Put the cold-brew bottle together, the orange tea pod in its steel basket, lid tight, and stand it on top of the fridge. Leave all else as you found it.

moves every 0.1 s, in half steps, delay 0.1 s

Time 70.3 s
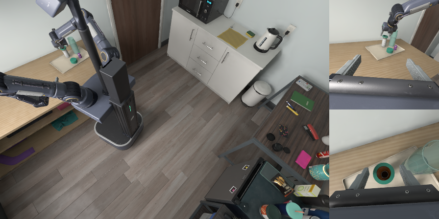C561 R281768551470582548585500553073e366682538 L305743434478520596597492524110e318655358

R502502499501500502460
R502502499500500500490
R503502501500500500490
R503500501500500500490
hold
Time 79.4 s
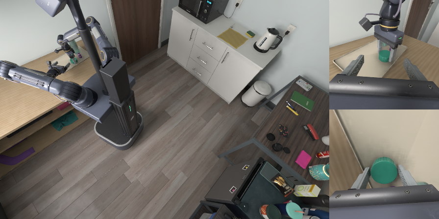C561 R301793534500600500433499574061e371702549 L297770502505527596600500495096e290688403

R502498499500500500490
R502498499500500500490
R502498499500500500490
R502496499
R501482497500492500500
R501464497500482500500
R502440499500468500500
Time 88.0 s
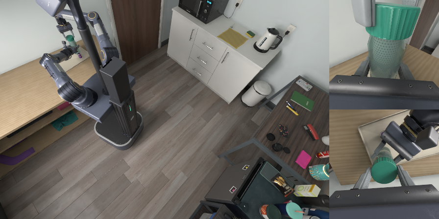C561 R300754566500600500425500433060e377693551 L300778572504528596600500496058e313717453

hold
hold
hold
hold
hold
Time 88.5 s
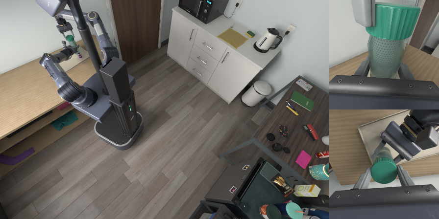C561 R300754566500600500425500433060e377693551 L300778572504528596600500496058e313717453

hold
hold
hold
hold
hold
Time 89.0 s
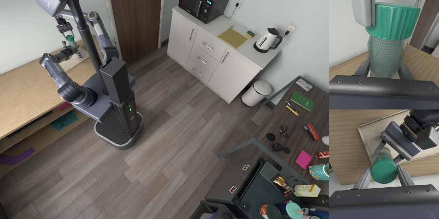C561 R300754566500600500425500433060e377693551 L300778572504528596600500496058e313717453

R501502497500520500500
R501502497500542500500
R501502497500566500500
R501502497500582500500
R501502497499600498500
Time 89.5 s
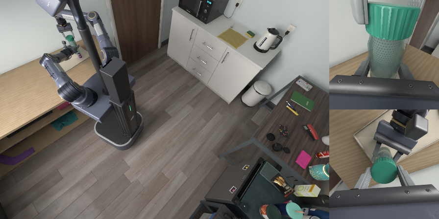C561 R300754566500600500408500462060e377693551 L300778572504528596600500496058e313717453

R501502497499608498500
R501502497500614500500
R501502497500612500500e495504499
R501502497500614500500
R501502497500614500500
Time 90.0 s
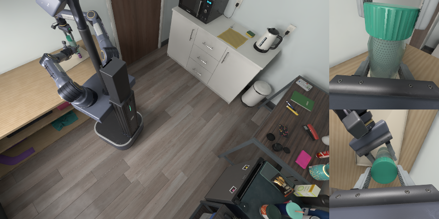C561 R300754566500600500415500553060e377691550 L300778572504528596600500496058e313717453

R501502497500616500500
R501502497500616500500
R501502497500614500500
R501502497500614500500
R501502497500614500500
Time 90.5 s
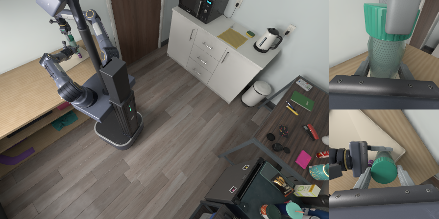C561 R300754566500600500498500600060e376689549 L300778572504528596600500496058e313717453

R501502497500616500500
R501502497500614500500
R502502496500614500500
R502502496500614500500
R501502497500614500500
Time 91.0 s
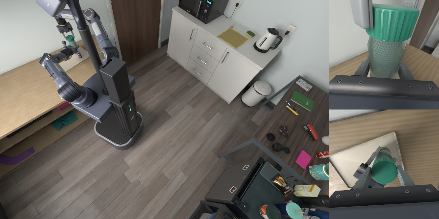C561 R300754566500600500583500555060e375686547 L300778572504528596600500496058e313717453

R501502497500616500500
R502502496500616500500
R501502495500614500500
R500502496500612500500
R500502496500614500500
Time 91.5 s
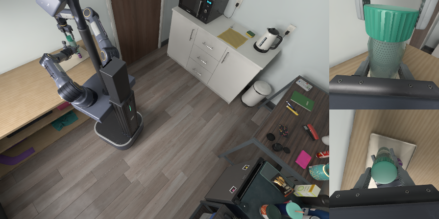C561 R300755566500600500592500460060e375683546 L300778572504528596600500496058e313717453

R501502495500614500500
R501502495500606500500
R500502496500596500500
R500502496500578500500 L501496497
R500502496500558500513
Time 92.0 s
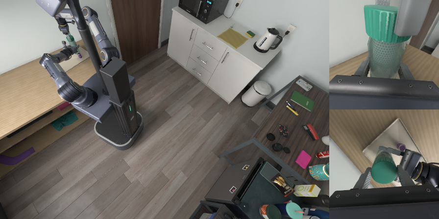C561 R300755566500600500525500403060e374680543 L300778572504528596600500496058e313717453

R501502497500534500500
hold
hold
hold
hold
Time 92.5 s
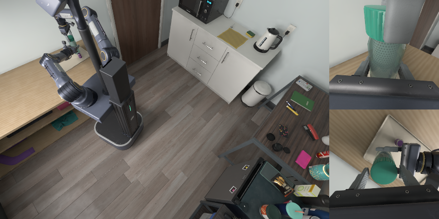C561 R300756566500600500504500400073e373680543 L300778572504528596600500496058e313717453

R501496495500496500500
R500496496500480500500
R501498497500460500500
R502498499500436500500
R503498498500420500500
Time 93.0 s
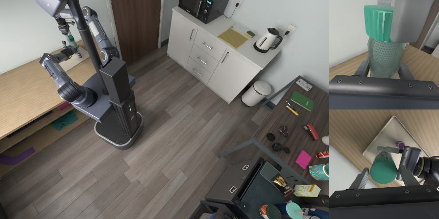C561 R300755566500600500524500403073e373680543 L300778572504528596600500496058e313717453

R501498497501404502500
R501500497501396502500
R501498497500392500500
R501498497500390500500
R501498497500388500500
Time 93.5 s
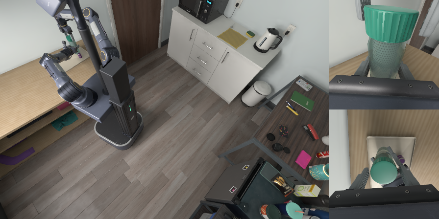C561 R300755566500600500590500457073e374683545 L300778572504528596600500496058e313717453

R501498497500390500500
R501498497500392500500
R501498497500390500500
R502498496500390500500
R502498496501388502500
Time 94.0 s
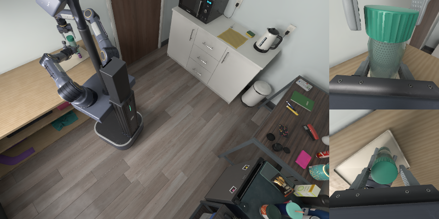C561 R300755566501600500586500552073e375686547 L300778572504528596600500496058e313717453

R501498497499390503500
R501496497498386501500
R501498497500388500500
R501498495500388500500
R501498497500390500500
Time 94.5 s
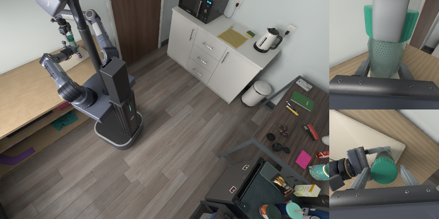C561 R300755566500600500504500600073e376689549 L300778572504528596600500496058e313717453

R501498497500390500500
R501498497500388500500
R502498496500388500500
R501498497500390500500
R502498496500388500500
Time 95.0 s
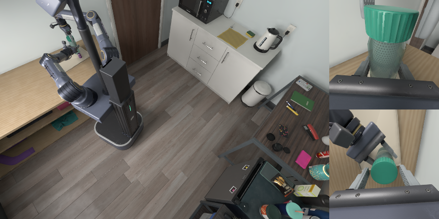C561 R300755566500600500419500559073e376691550 L300778572504528596600500496058e313717453

R501498497500388500500
R501498497500392500500
R501498497498390501500
R502496496498392501500
R502498496500398500500
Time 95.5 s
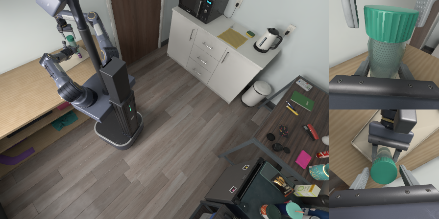C561 R300755566500600499406500465073e377693550 L300778572504528596600500496058e313717453

R501498497500408500460
R501498497500426500460
R501498497500444500460
R502498496501468502500
R501498497501488502460
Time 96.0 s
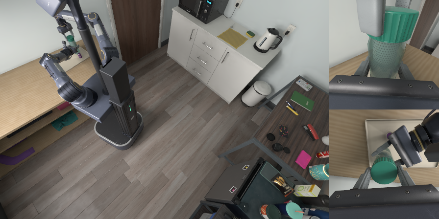C561 R300755566500600500449500414060e377695551 L300778572504528596600500496058e313717453

R501498497500498500490
R501498497500500500490
R501498497500500500490
hold
hold
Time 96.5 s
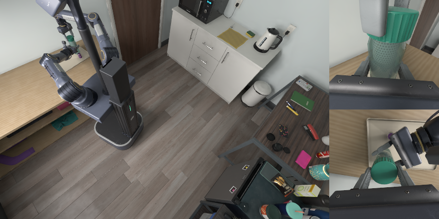C561 R300755566500600500451500413060e377695551 L300778572504528596600500496058e313717453

hold
hold
hold
hold
R501498497501504502500
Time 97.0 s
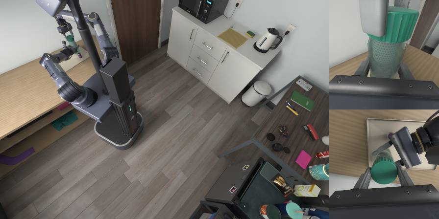C561 R300755566500600500451500413060e377695551 L300778572504528596600500496058e313717453

R501498497501520502500
R501498497500542500500
R501498497500564500500
R501498497500580500500
R501498497500594500500
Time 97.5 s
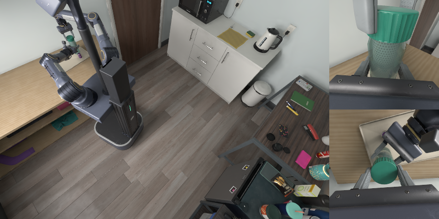C561 R300755566500600499425500434060e377695551 L300778572504528596600500496058e313717453

R501498497502604499500
R501498497502610499500
R501498497502608499500
R502498496502610499500
R502498496502610499500
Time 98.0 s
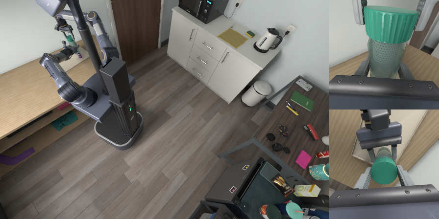C561 R299756566500600499402500520060e376692550 L300778572504528596600500496058e313717453

R502498496502612499500
R501498497500610500500
R502498496500608500500
R502498496500610500500
R502498496499610498500e494502497
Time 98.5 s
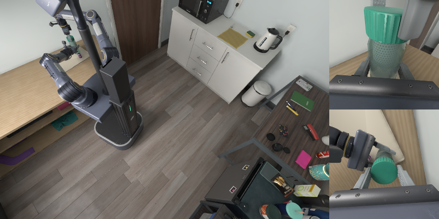C561 R300756566499600500462500593060e377690549 L300778572504528596600500495058e313717453

R501498497499610498500
R501498497499612498500
R502498496499610498500
R502498496500608500500
R502498496500610500500
